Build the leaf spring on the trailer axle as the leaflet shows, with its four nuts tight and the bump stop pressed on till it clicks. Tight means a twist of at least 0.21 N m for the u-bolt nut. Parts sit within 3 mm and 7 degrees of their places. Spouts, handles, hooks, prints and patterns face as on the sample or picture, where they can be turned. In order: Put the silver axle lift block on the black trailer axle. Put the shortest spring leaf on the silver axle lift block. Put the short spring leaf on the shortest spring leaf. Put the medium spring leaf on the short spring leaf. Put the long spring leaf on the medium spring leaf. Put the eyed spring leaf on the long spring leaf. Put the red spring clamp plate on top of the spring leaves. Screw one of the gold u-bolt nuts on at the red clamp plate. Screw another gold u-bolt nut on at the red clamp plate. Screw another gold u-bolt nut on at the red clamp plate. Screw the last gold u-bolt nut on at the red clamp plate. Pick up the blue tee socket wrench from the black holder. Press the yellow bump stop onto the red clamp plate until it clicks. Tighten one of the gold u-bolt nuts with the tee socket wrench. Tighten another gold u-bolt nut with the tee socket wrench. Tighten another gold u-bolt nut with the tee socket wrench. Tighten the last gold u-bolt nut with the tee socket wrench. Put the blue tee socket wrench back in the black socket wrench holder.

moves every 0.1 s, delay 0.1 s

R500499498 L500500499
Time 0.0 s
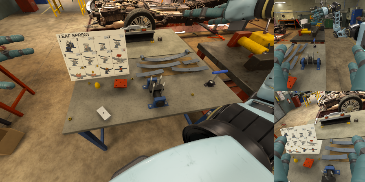C551 R554525348455531584589528537112t519434631i519566631m481566631r481434631e609576292 L428537303597507525525505403112t519566631i519434631m481434631r481566631e393583233 E470551

R500497498 L500497498
R500491499e500491500 L500491498e500491500
R500482499e500482500 L500482498e500482500
R500473499e500473501 L500473498e500474501
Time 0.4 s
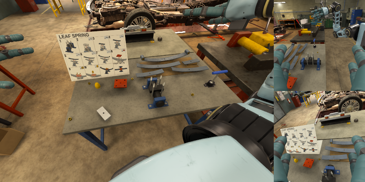C551 R554524348455531584588528537112t519434631i519566631m481566631r481434631e609577292 L428537303597507525525505403112t519566631i519434631m481434631r481566631e393584234 E470551

R500468498e501468502 L500468498e500470502
R500468498e501468502 L500468499e500470502
R500470498e500471501 L500470499e500472502
R500472499e500473500 L500472499e500473501
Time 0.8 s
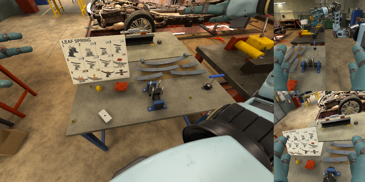C551 R554523348455531584588528537112t519434631i519566631m481566631r481434631e609576292 L428536303597507525524505403112t519566631i519434631m481434631r481566631e393583234 E470551

R500473499e500473500 L500473498e500473500
R500476498e500476498 L500476498e500475499
R500483498e499484497 L500483498e501481498
hold
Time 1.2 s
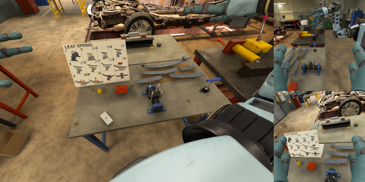C551 R554523348455531584589528537112t519434631i519566631m481566631r481434631e609576292 L428536303597507525524505403112t519566631i519434631m481434631r481566631e393583234 E470551

hold
hold
hold
hold
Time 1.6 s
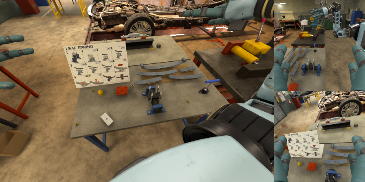C551 R554525348455531584589528537112t519434631i519566631m481566631r481434631e609576292 L428537303597507525525505403112t519566631i519434631m481434631r481566631e393583233 E470551

hold
B500498500
B502492501
B504484502
B507476503
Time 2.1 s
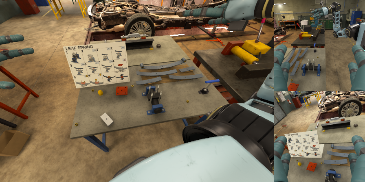C551 R554524348455531584589528537112t519434631i519566631m481566631r481434631e610576292 L428537303597507525525505403112t519566631i519434631m481434631r481566631e394583234 E470551

B509468503
B510461504
B511455505
B513449506
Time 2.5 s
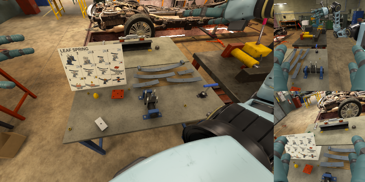C551 R554524348455531584589528537112t519434631i519566631m481566631r481434631e610576292 L429537303597507525525505403112t519566631i519434631m481434631r481566631e394583234 E470551

B515445506
B516441507
B516439507
B516437507
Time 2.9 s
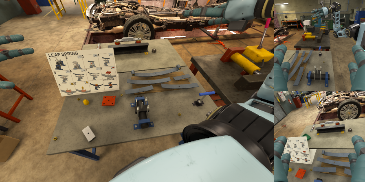C551 R554524348455531584589528537112t519434631i519566631m481566631r481434631e609576292 L428537303597507525525505403112t519566631i519434631m481434631r481566631e393583234 E470551

B517437507
B516438507
B515441506
B515444506
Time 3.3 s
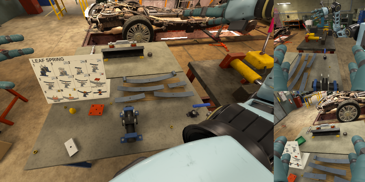C551 R554525348455531584588528537112t519434631i519566631m481566631r481434631e609576291 L428537303597507525525505403112t519566631i519434631m481434631r481566631e393583233 E470551

B514448506
B512453506
B511459505
B509465504
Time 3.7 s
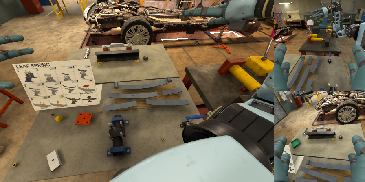C552 R553525348455531584588529537112t519434631i519566631m481566631r481434631e609576291 L428537302597507525525504403112t519566631i519434631m481434631r481566631e392583233 E470551

B507473503
B505481502
B503489501
hold
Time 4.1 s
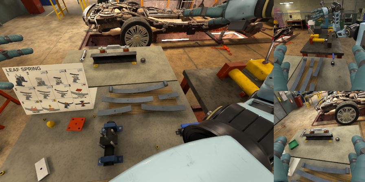C552 R553525348455531584588529537112t519434631i519566631m481566631r481434631e608576291 L428537302597507525525505403112t519566631i519434631m481434631r481566631e392583232 E470551

hold
hold
hold
hold
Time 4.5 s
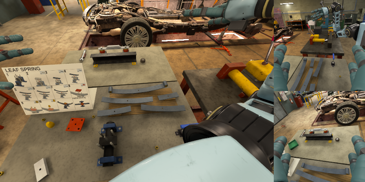C551 R553524348455531584589528537112t519434631i519566631m481566631r481434631e609576292 L428537303597507525525505403112t519566631i519434631m481434631r481566631e393583234 E470551

hold
hold
hold
hold
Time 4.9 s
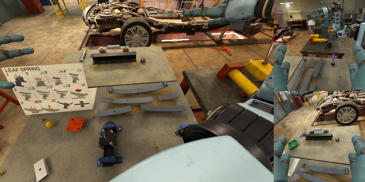C551 R554525348455531584588528537112t519434631i519566631m481566631r481434631e609576291 L428537303597507525525505403112t519566631i519434631m481434631r481566631e393583233 E470551

hold
hold
E501500
E514500
E541501
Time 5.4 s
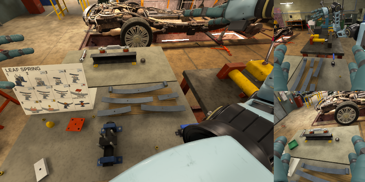C551 R554524348455531584589528537112t519434631i519566631m481566631r481434631e609576291 L429537303597507524524505403112t519566631i519434631m481434631r481566631e393583234 E471551

E569501
E584501
E578501
E552501
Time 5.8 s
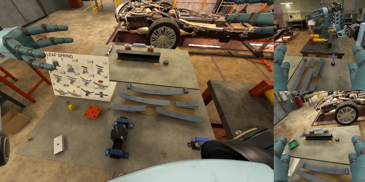C552 R584524329480531593595528511112t519434631i519566631m481566631r481434631e622576259 L452537320600507497496505400112t519566631i519434631m481434631r481566631e398583264 E487551

hold
hold
hold
hold
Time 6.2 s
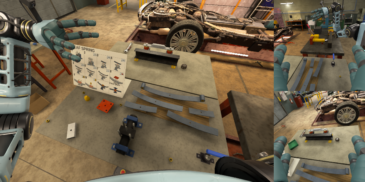C552 R597524317493531595596528498112t519434631i519566631m481566631r481434631e624576243 L464537326598507483483505402112t519566631i519434631m481434631r481566631e403583278 E494552

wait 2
R501507499497499498500t500506500i500494500m500494500r500506500 L495507496498500502500t500494500i500506500m500506500r500494500
R503517500493498495500t500512500i500488500m500488500r500512500 L490515494495499505500t500488500i500512500m500512500r500488500
R506532502482496490500t500511500 L481530489490498511500t500488500i500512500m500512500r500488500
R508543504471494486500t500511500i500489500m500489500r500511500 L473542485485497516500t500489500i500511500m500511500r500489500
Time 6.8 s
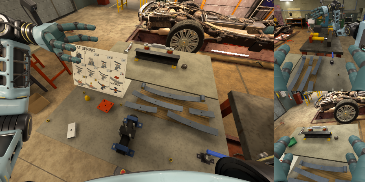C552 R597528317493536593597525498099t519443631i519558632m481558632r481442632e624577242 L462540325598510484484501401099t519557631i519442631m481442631r481558631e402583276 E494552

R509550505462491484500t500511500i500489500m500489500r500511500 L468551483480496520500t500489500i500511500m500511500r500489500
R509552505458489483500t500511500i500489500m500489500r500511500 L466555482477494523500t500489500i500511500m500511500r500489500
R510554506457487481500t500510500i500489500m500489500r500511500 L465557481475492526500t500489500i500511500m500511500r500489500
R511556506458485480500t500504500i500494500m500494500r500506500 L465557480474490528500t500489500i500511500m500511500r500489500
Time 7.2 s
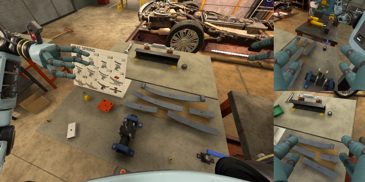C552 R601546319494572569600507502073t519456631i519546632m481546632r481454632e627570243 L452558320595529485492475403073t519544631i519454631m481454631r481546631e394584267 E494552

R512560506465482480500t500515498i500476497m500476497r500524497 L465557480474487529500t500496500i500509500m500509500r500491500
R513564505474479481500t500504500i500495500m500495500r500505500 L465557480474484530500t500496500i500504500m500504500r500496500
R513567505484476483500t500498500i500502500m500502500r500498500e499509492 L466557480475481530500t500497499i500504499m500504499r500496499
R513568504492475484500e498517482 L466557480476479531500t500487498i500517497m500517497r500483497
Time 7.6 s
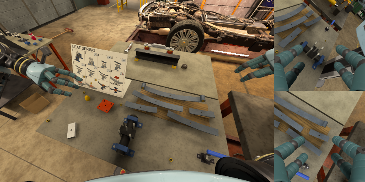C552 R605567321502594535596488524050t519466631i519532631m481532631r481468631e628562246 L440578314583554487520449417057t519536631i519463631m481463631r481537631e385581254 E494552

R513568504496474485500 L466557480478477531500t500495499i500508499m500508499r500492499
R513568504498473485500t500499500 L466557480479475531500t500503500i500498500m500498500r500502500
R513568505497473485500 L466557481482472530500t500507501
R512569505497473485500 L466557481484471529500
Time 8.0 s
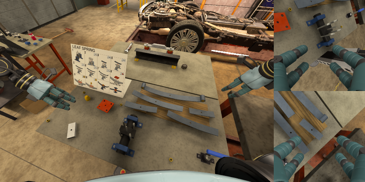C552 R610591323509595531581475553062t519460631i519539631m481539631r481461631e627568240 L428598308563577490560444443046t519532630i519470630m481470630r481530630e378573242 E494552

R512568505496474485500 L466558481486470528500
R512568504495474486500 L467558481489469528500
R512568504495475487500 L468559481492469527500
R512569505494475490500 L469559482494470525500
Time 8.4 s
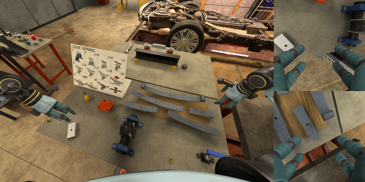C552 R614614325516595528556468576063t519460631i519539631m481539631r481461631e626571236 L416619303537593494590462478053t519535631i519466631m481466631r481534631e375563233 E494552

R511569506490476498500 L471560482496471523500
R510568505484477505500 L474561484498472521500
R509564504479479510500 L479560487500475519500
R510556503478483511500e489432590 L484556490501479516500
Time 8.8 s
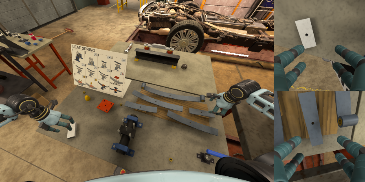C552 R617638326511598518531480593063t519460631i519539631m481539631r481461631e627566242 L406640297513599498598487512053t519535631i519466631m481466631r481534631e374559231 E494552

R510541505484490507500e479443584 L490545493501486511500
R506528506492495504500e478470561 L494533496501492507500
R501515504e485488534 L498519497
R500506501e493495514
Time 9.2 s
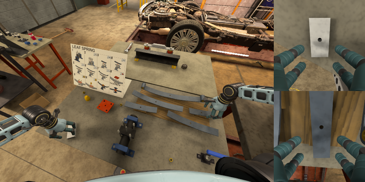C552 R620653326501600500520500598063t519460631i519539631m481539631r481461631e623547267 L402654295501600499596499527053t519535631i519466631m481466631r481534631e375567230 E494552

Re498500505
hold
hold
hold
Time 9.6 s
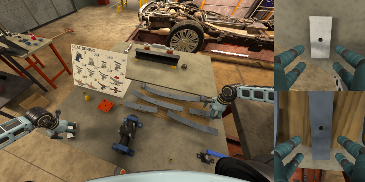C552 R619654327501600500520500598063t519460631i519539631m481539631r481461631e621547271 L402656295500600500596500528053t519535631i519466631m481466631r481534631e376569230 E494552

hold
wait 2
R500498498
R500498498 L499499499
hold
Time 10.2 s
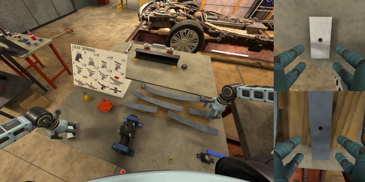C552 R620654327501600500520500598063t519460631i519539631m481539631r481461631e622547271 L402656295500600500596500528053t519535631i519466631m481466631r481534631e376569230 E494552

hold
hold
L501506499500499500500
L501513499
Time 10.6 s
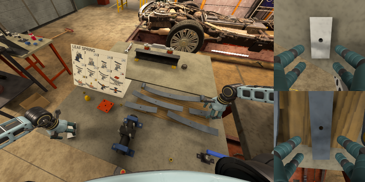C552 R620654327501600500520500598063t519460631i519539631m481539631r481461631e622547270 L402656295500600500596500528053t519535631i519466631m481466631r481534631e376569230 E494552

L501519500
L501520500
L501517500
L501512499
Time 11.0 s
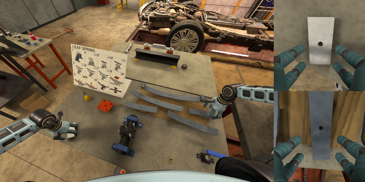C552 R620654327501600500520500598063t519460631i519539631m481539631r481461631e622547270 L402662295500600500596500529053t519535631i519466631m481466631r481534631e377573230 E494552

hold
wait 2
L500500499
hold
hold
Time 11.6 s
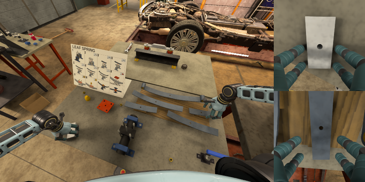C552 R620654327501600500520500598063t519460631i519539631m481539631r481461631e622547270 L402664295500600500596500529053t519535631i519466631m481466631r481534631e378576231 E494552

Lt500495500i500505500m500505500r500495500
hold
Lt500495500
Lt500495500i500505500m500505500r500495500
Lt500495500
Lt500495500i500504500m500504500r500496500
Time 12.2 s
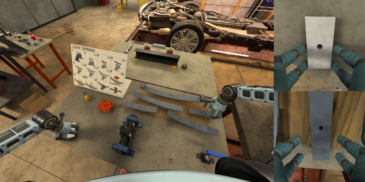C552 R620654327501600500520500598063t519460631i519539631m481539631r481461631e622547270 L402664295500600500596500529042t519529631i519471631m481471631r481529631e378576231 E494552

Lt500496499i500506499m500506499r500494499
Lt500486496i500522494m500522494r500479494
Lt500477491i500536485m500535485r500466485
Lt500474489i500539481m500539481r500462482
L500497499
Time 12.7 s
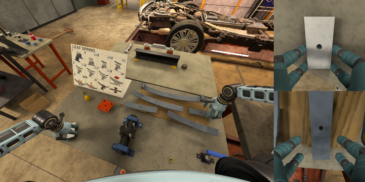C552 R620654327501600500520500598063t519460631i519539631m481539631r481461631e622547270 L402664295500600500596500529036t519526631i519473631m481473631r481526631e378576231 E494552

L500491499
L503481499502504500500t500476490i500539481
L509468499506511500500
L518459499513520499500
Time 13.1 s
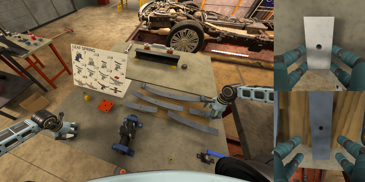C552 R620654327501600500520500598063t519460631i519539631m481539631r481461631e622547270 L403662295500600500596500528036t519525630i519473631m481473631r481525630e377574230 E494552

L530454498520528495500
L542455497520536492500
L552457498514542490500
L556460499507546491500
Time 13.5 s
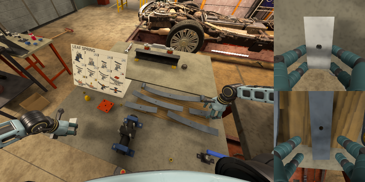C552 R620654327501600500520500598063t519460631i519539631m481539631r481461631e622547270 L411648296506598518600494499036t519525630i519473631m481473631r481525630e374554229 E494552

L558463501502549494500
L559466501501550497500
L559467501501551499500e510575515
L559468501503551500500
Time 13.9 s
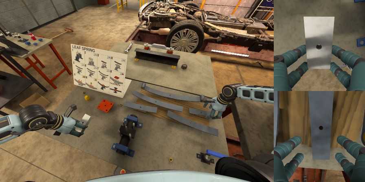C552 R619654327501600500520500598063t519460631i519539631m481539631r481461631e622547270 L431635296523596515584488447036t519525630i519473631m481473631r481525630e374558230 E494552

L561468501504551500500
L562468502506550501500
L564469502507549502500
L565472501507547508500
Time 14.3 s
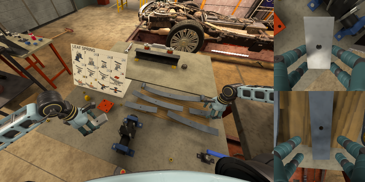C552 R620654327501600500520500598063t519460631i519539631m481539631r481461631e622547270 L451624296527596503540491409036t519525630i519473631m481473631r481525630e381582241 E494552

L567476500507544516500e558511591
L563486499506539521500e559489591
L554501499505532520500e553476575
L538512499503523515500e539477550
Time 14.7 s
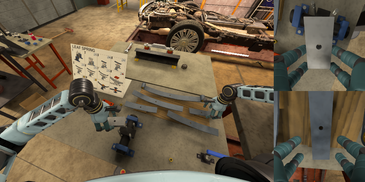C552 R620654327501600500520500598063t519460631i519539631m481539631r481461631e622547270 L473617296513599499489500401036t519525630i519473631m481473631r481525630e399589269 E494552

L520517499502513508500e520485525
L507514498501506502500e506492509
L500508499
L499503499
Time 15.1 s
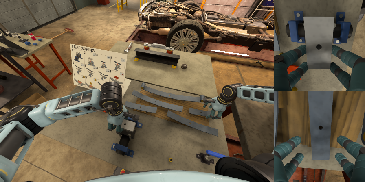C552 R619654327501600500520500598063t519460631i519539631m481539631r481461631e621547270 L482622296499600500469500405036t519525630i519473631m481473631r481525630e409583281 E494552

hold
hold
hold
hold
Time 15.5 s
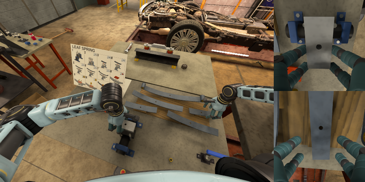C552 R619654327501600500520500598063t519460631i519539631m481539631r481461631e622547270 L482623296500600500469500405036t519525630i519473631m481473631r481525630e409583281 E494552

L499501498
L500503498500501500500t500476492e499496502
L500505498e499494503
L500506498e498494502
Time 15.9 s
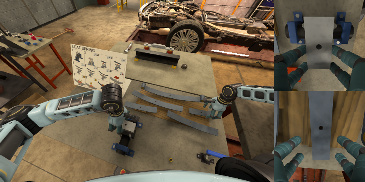C552 R619654327501600500520500598063t519460631i519539631m481539631r481461631e622547270 L482623296500600500468500405036t519525630i519473631m481473631r481525630e409583281 E494552

L499506499e498496501
L499507499e498498500
L499507499
L499507499
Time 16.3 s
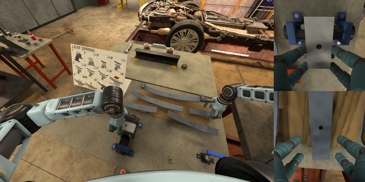C552 R619654327501600500520500598063t519460631i519539631m481539631r481461631e622547270 L482626296500600500468500405036t519525630i519473631m481473631r481525630e408581282 E494552

L499506498
L499506498
L499506499
L499507499
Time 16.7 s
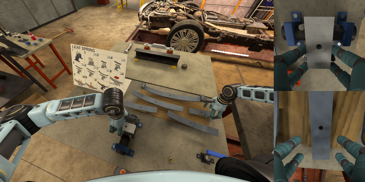C552 R619654327501600500520500598063t519460631i519539631m481539631r481461631e622547270 L482628296500600500468500405036t519525630i519473631m481473631r481525630e408582281 E494552

L499507499
L499506499
L499506499
L499506499
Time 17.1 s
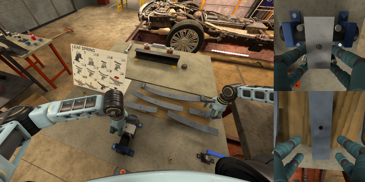C552 R619654327501600500520500598063t519460631i519539631m481539631r481461631e622547270 L482631296500600500468500405036t519525630i519473631m481473631r481525630e408582281 E494552

L499507499
L499507499
L499507499
L499506498
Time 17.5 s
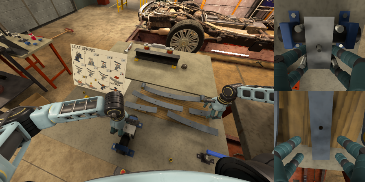C552 R619654327501600500520500598063t519460631i519539631m481539631r481461631e622547270 L482633296500600500468500405036t519525630i519473631m481473631r481525630e408583280 E494552

L499506498
L499506499
L499507499
L499507499
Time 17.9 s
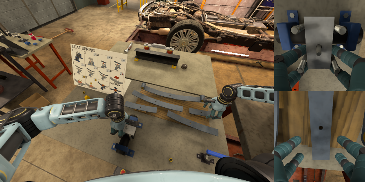C552 R619654327501600500520500598063t519460631i519539631m481539631r481461631e622547270 L482636296500600500468500405036t519525630i519473631m481473631r481525630e408584280 E494552

L499506499
L500506499
L500506499
L499507499
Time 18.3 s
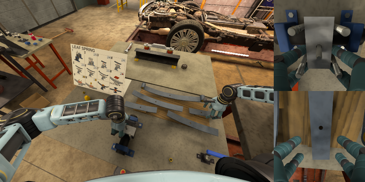C552 R619654327501600500520500598063t519460631i519539631m481539631r481461631e622547270 L482638296500600500468500405036t519525630i519473631m481473631r481525630e408585280 E494552

L499507499
L499507498
L499506498
L499506499
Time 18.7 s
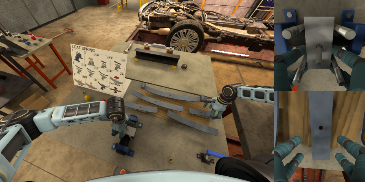C552 R619654327501600500520500598063t519460631i519539631m481539631r481461631e622547270 L482641296499600500468500405036t519525630i519473631m481473631r481525630e408586279 E494552

L499505499
hold
hold
R499500499
R497505499
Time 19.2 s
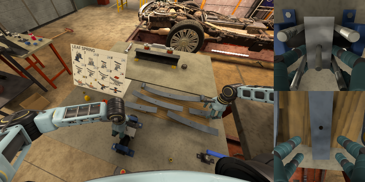C552 R619654327501600500520500598063t519460631i519539631m481539631r481461631e622547270 L482642296500600500468500405036t519525630i519473631m481474631r481525630e408586279 E494552

R496511498e493498513
R495515498500500499500e490498518
R495516498e489500520
R496513499e489499518
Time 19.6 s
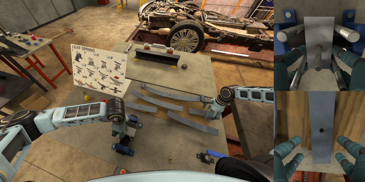C552 R618657327501600500520500598063t519460631i519539631m481539631r481461631e620546273 L482642296500600500468500405036t519525630i519473631m481474631r481525630e408586279 E494552

R497509498500501500500e489497517
R497505491500507500500
R496501485500512500500
R495499484500511500500
